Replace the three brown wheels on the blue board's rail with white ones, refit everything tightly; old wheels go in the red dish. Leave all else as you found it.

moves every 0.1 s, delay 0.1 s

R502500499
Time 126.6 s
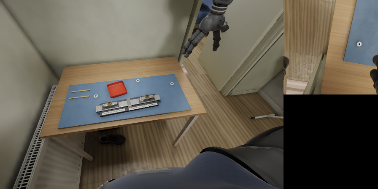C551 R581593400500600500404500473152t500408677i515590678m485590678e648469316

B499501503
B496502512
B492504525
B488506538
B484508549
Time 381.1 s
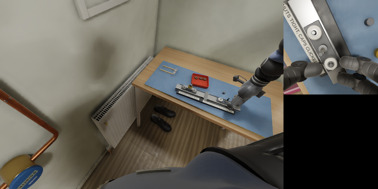C551 R625639342499600500584501555026t500475658i515524660m485522660e666469281

R501494499t500501500
R501486499
R501478499e488484498
R500475500500501500500e486482498
R499476502
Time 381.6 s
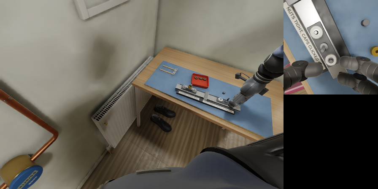C551 R624632342500600500584500555024t500476658i515523660m485522660e661462276

R494483509500504500500
R486492518500508500500
R477499527499512501500
R469501536500515501500e492512552
R463501542500518500500e488512560
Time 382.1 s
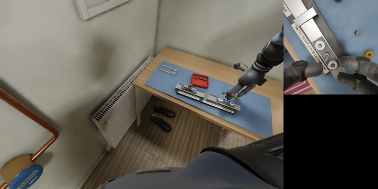C551 R615625354500600500592500539024t500476658i515523660m485522660e658462286

R461501542500519500500e485513561
R462502542501519501500e497528555
R466501540501517501500e507542549
R468501539501517501500e497533549
R467501539501517501500
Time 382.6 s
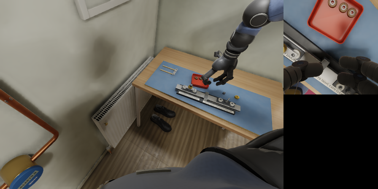C551 R595626376500600499600500507024t500476658i515523660m485522660e658476309

R463500540501517501500
R461503542501518500500
R461507543501519500500
R462515543500519501500
R464523543501519502500
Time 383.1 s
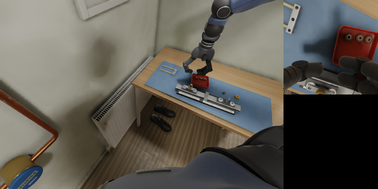C551 R575628399501600499596499472024t500476658i515523660m485522660e639476334

R468526539501517501500
R470524535501515501500
R477517526501511501500e470522536
R486508516502507501500e487525525
R494502507502504501500e495520516
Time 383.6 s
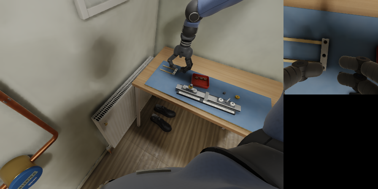C551 R560638415500600499587499450024t500476658i515523660m485522660e626485350

Re493512512
R501501500
R501501500500500500500
hold
hold
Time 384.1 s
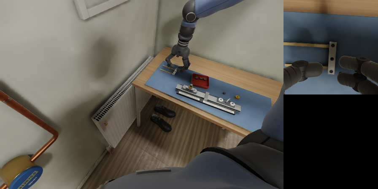C551 R559638416499600500586500449024t500476658i515523660m485522660e627487351

R503502500
R504504500
R504507500
R505509500
R504512500
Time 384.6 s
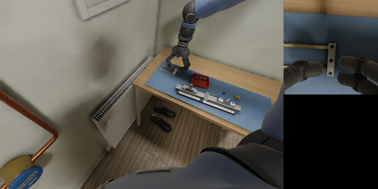C551 R560640416499600499586500449024t500476658i515523660m485522660e627489352

R502515500
R501515500
R501512499
R502508499
R502505499
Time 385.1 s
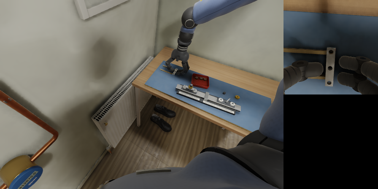C551 R560647416499600499586500449024t500476658i515523660m485522660e626492354

hold
Ri500499500
Rt500505500i500495500m500496500
R501501499500500499500
Ri500495500m500496500
Rt500503500i500495500m500496500
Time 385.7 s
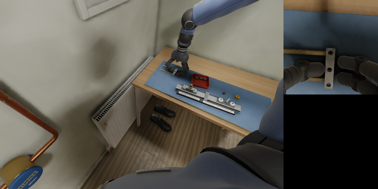C551 R561648416500600500586499449016t500480658i515518660m485519660e625492355

Rt500503500i500495500m500496500
Rt500503500i500495500m500496500
Rt500499500i500499500m500500501
Rt500502498i500498498m500498499
Rt500506496i500495497m500496497
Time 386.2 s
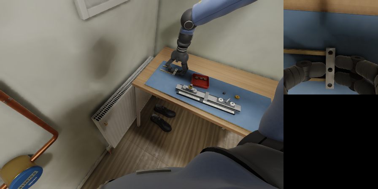C551 R561648416500600499586499449012t500481658i515515660m485516660e625492355

Rt500509495i500494496m500494496
hold
Ri500493497m500493498
hold
hold
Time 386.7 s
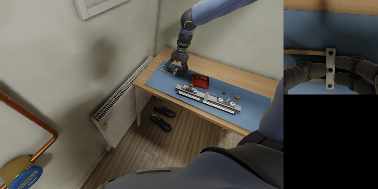C551 R561648416500600499586499449010t500483657i515514660m485515660e625492355

Rm500494497
hold
hold
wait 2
R501498499
R501496499
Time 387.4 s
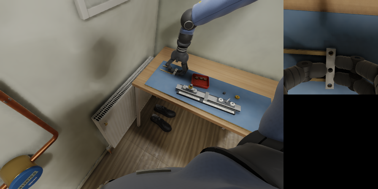C551 R561648416500600499586499449010t500483658i515514660m485515660e625491355

R502491499
R502485499
R504474496500502500500e499494497
R508466490500505500500e506491491
R517464480500511500500e515489483
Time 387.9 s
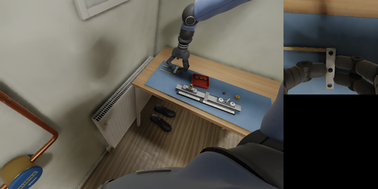C551 R561639415500600500585500447010t500483658i515514660m485515660e630487349

R526467471500518500500e523491477
R534475461500524500500
R539484455499528500500
R542494453499530500500
R542499453499530500500
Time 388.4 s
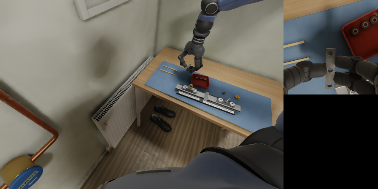C551 R576625397499600501558501419010t500483658i515514660m485515660e654488328

R539501456499527500500
R535501460499524499500t500507497m500493496e530522473
R531501465499522499500
R527501470499518499500
R523500475499515499500
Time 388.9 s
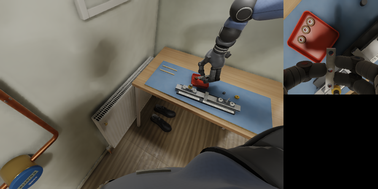C551 R593625377499600501516501401010t500483658i515514660m485515659e676505306

R522500477499515499500
R522500477499514499500
R520501480499512499500e510520491
R518500483499510499500e506513494
R517501484499509499500e500492494
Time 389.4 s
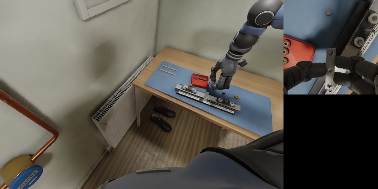C551 R602625366499600501493501400010t500483658i515514660m485515659e686523294

R516500484499508499500e496475493
R515499484499508499500e495473494
R514500484500508499500e497479493
R514501485500508500500e497480492
R517501482500510501500e492468488
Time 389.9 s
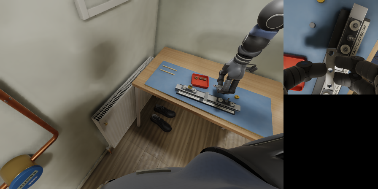C551 R608625359501600500478500402010t500483658i515514660m485515659e686510284

R521501478500514500500e491462483
R522500475500515500500e492467480
R517500479500512501500e493476486
R513501486500508501500e495486494
R508502493500504500500
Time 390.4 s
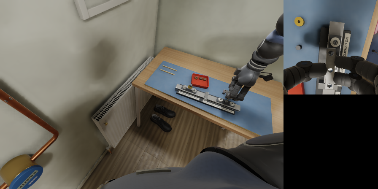C551 R617625348500600500456500410010t500483658i515514660m485515659e682492271

hold
hold
hold
R500502498
R499504498
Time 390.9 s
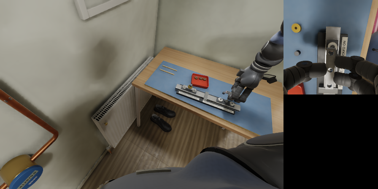C551 R618625348500600500455500411010t500483658i515514660m485515659e682491270

R499507498500501500500
R499510498
R500513498
R501514499
R501512499
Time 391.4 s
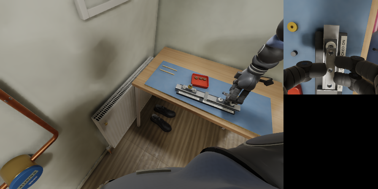C551 R617629347500600500454500411010t500483658i515514660m485515659e683495273

R502510499
R502506499
R501504499
hold
hold
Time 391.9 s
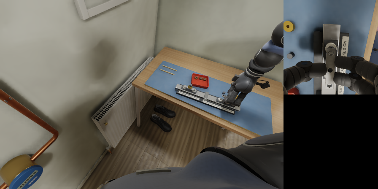C551 R617633347500600500454500411010t500483658i515514660m485515659e683496274

R502501499
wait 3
R502506499
R502511499
R502513499
R502512499
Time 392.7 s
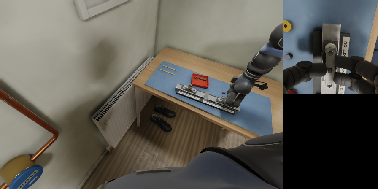C551 R617636347500600500454500411010t500483658i515514660m485515659e684498276

R501509499
R501505499
hold
R502501499
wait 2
Rt500505498i500494497m500495497
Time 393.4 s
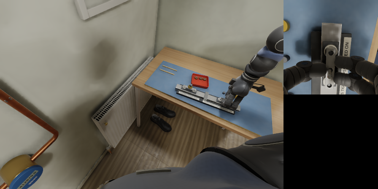C551 R617638347500600500454500411010t500482658i515514660m485515659e684500277

Rt500502499i500498499m500498499
Rt500499500i500501500m500501500
Rt500498500i500502500m500502500
Rt500497500i500503500m500503500
Rt500496500i500504500m500504500
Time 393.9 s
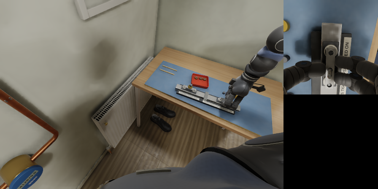C551 R617638347500600500454500411014t500480659i515516660m485517659e684500277

Rt500495500i500506500m500505500
Rt500497500
hold
hold
hold
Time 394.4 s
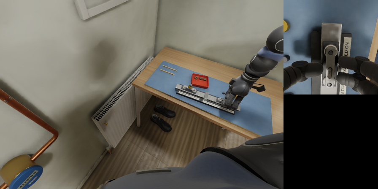C551 R617638347500600500454500411024t500476658i515522660m485522659e684500277

R501496499
R501490499
R502480499
R503473499500499501500t500498500i500502500m500503500
R506472501500495501500
R511478504500488500500t500499500
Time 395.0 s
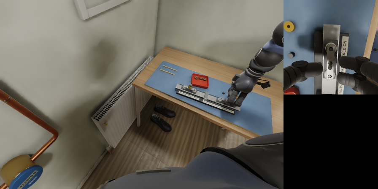C551 R618627348500600500456500410027t500474658i515524660m485524660e682493271

R519488510500477500500
R528498515500468500500
R532509517500463500500
R533517517500461500500
R532523516500461500500
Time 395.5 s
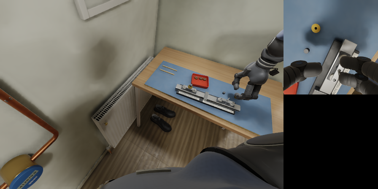C551 R631627355499600499512499401028t500474658i515524660m485525660e681490270

R533528517501460500500
R530528515501464499500
R521520510501475499500
R512512505501486499500
R505505501501494500500
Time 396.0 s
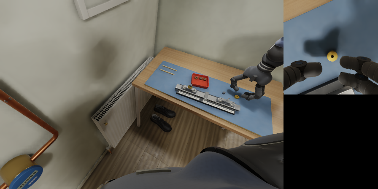C551 R642638362499600499559500420028t500474658i515524660m485525660e682494275

hold
hold
hold
hold
hold
hold
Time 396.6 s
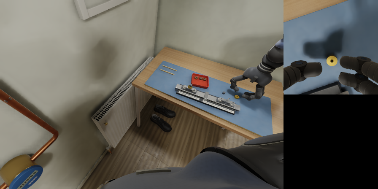C551 R643638362499600500562500421028t500474658i515524660m485525660e682494275

R502502499
hold
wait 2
R500506499
R500512499
R501517499500500499500
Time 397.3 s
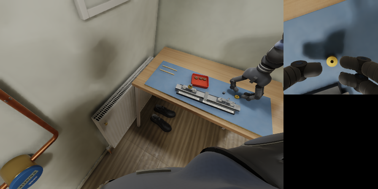C551 R643641362499600500562500421028t500474658i515524660m485525660e683496276

R502518499
R501516499
R501512499
R501508499
R501505499
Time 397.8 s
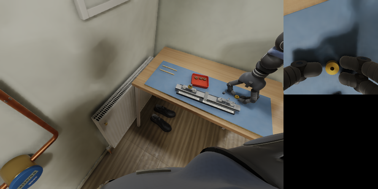C551 R643647362500600500562500421028t500474658i515524660m485525660e684500279

hold
hold
Rt500505500i500496500m500496500
Rt500506500i500495500
Ri500495500m500496500
Rt500503500i500495500m500496500
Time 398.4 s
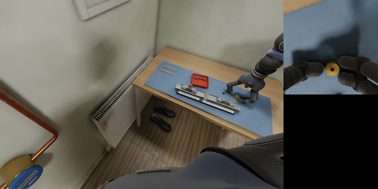C551 R643648362500600500562500421020t500479658i515521660m485522660e684500279

Rt500502500i500495500m500496500
Rt500502500i500495500m500496501
Rt500498500i500501500m500496501
Ri500501500m500495501
Rt500501499i500498499m500499499
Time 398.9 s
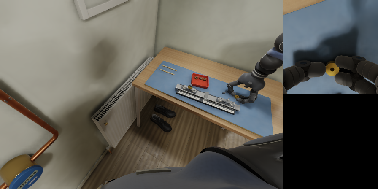C551 R643648362500600500562500421016t500479659i515518660m485516661e684500279

Rt500506498i500495498m500499498
hold
Rt500505498i500495498m500498499
Rm500497499
Rt500505498i500494498
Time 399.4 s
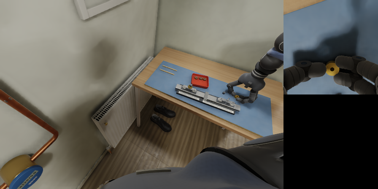C551 R643648362500600500562500421012t500481658i515516660m485516659e684500279

hold
Rm500497499
R501500499
R501497499
R502491499
